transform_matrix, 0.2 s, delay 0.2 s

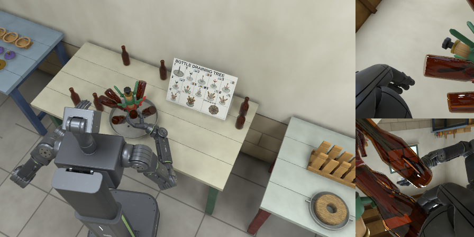R 441 -66 226, 62 45 64, -50 86 -11, 48, tips 12 9 104, 18 70 106, 3 70 105, -10 71 102, -23 69 91. L 437 207 224, 88 -24 -41, -29 42 -86, 81, tips 13 11 103, 17 -88 105, 3 -90 105, -10 -90 102, -24 -88 86. Base. Camera -518 -479 1727, 54 9 -84, 14 -99 -1
right matrix: 0.597 -0.503 0.625 0.441 0.249 0.856 0.453 -0.066 -0.763 -0.115 0.636 0.226; gripper: 0.048; thumb: 0.012 0.009 0.104; index: 0.018 0.070 0.106; middle: 0.003 0.070 0.105; ring: -0.010 0.071 0.102; little: -0.023 0.069 0.091
left matrix: -0.378 -0.287 0.880 0.437 -0.875 0.420 -0.239 0.207 -0.301 -0.861 -0.410 0.224; gripper: 0.081; thumb: 0.013 0.011 0.103; index: 0.017 -0.088 0.105; middle: 0.003 -0.090 0.105; ring: -0.010 -0.090 0.102; little: -0.024 -0.088 0.086
base: 0.000 0.000 0.000

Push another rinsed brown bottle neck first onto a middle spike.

right matrix: 0.559 -0.496 0.664 0.403 0.261 0.866 0.427 -0.097 -0.787 -0.066 0.614 0.197; gripper: 0.081; thumb: 0.012 -0.010 0.103; index: 0.018 0.087 0.105; middle: 0.003 0.090 0.106; ring: -0.010 0.090 0.103; little: -0.024 0.087 0.086
left matrix: -0.217 -0.722 0.657 0.497 -0.970 0.084 -0.228 0.317 0.109 -0.687 -0.718 0.206; index: 0.017 -0.089 0.104; middle: 0.004 -0.089 0.105
base: 0.000 0.000 -0.001
